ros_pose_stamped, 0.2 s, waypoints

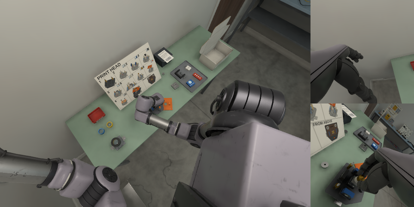R 317 -364 945, 0 0 -100, -36 -93 0, 13, tips 10 31 124, 21 58 124, 5 60 126, -12 43 56, -28 40 51. L 606 140 1349, 0 0 -100, -100 0 0, 96, tips 15 12 123, 26 -105 124, 5 -106 125, -16 -106 122, -40 -102 103. Base. Head -66 68. Camera 183 -52 1764, 15 -34 -93, -92 -40 0
right_pose: {position: {x: 0.3168, y: -0.3639, z: 0.9452}, orientation: {x: -0.983, y: 0.183, z: 0.001, w: 0.002}}
right_gripper: {position: 0.0128}
right_thumb: {thumb_x: 0.0104, thumb_y: 0.0311, thumb_z: 0.1240}
right_index: {index_x: 0.0214, index_y: 0.0576, index_z: 0.1243}
right_middle: {middle_x: 0.0050, middle_y: 0.0602, middle_z: 0.1255}
right_ring: {ring_x: -0.0118, ring_y: 0.0432, ring_z: 0.0558}
right_little: {little_x: -0.0277, little_y: 0.0398, little_z: 0.0513}
left_pose: {position: {x: 0.6065, y: 0.1403, z: 1.3491}, orientation: {x: 0.707, y: -0.707, z: 0.000, w: 0.000}}
left_gripper: {position: 0.0960}
left_thumb: {thumb_x: 0.0150, thumb_y: 0.0120, thumb_z: 0.1231}
left_index: {index_x: 0.0259, index_y: -0.1054, index_z: 0.1244}
left_middle: {middle_x: 0.0050, middle_y: -0.1062, middle_z: 0.1253}
left_ring: {ring_x: -0.0161, ring_y: -0.1064, ring_z: 0.1217}
left_little: {little_x: -0.0397, little_y: -0.1020, little_z: 0.1032}
base: {forward: 0.0000, left: 0.0000, turn_left: 0.000}
head: {pan: -1.158, tilt: 1.185}

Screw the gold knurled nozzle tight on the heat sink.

right_pose: {position: {x: 0.3163, y: -0.3652, z: 0.9532}, orientation: {x: -0.984, y: 0.178, z: 0.001, w: 0.002}}
right_gripper: {position: 0.0160}
right_thumb: {thumb_x: 0.0114, thumb_y: 0.0291, thumb_z: 0.1240}
right_index: {index_x: 0.0214, index_y: 0.0606, index_z: 0.1243}
right_middle: {middle_x: 0.0050, middle_y: 0.0632, middle_z: 0.1255}
right_ring: {ring_x: -0.0117, ring_y: 0.0433, ring_z: 0.0558}
right_little: {little_x: -0.0275, little_y: 0.0399, little_z: 0.0512}
base: {forward: 0.0000, left: -0.0001, turn_left: 0.000}
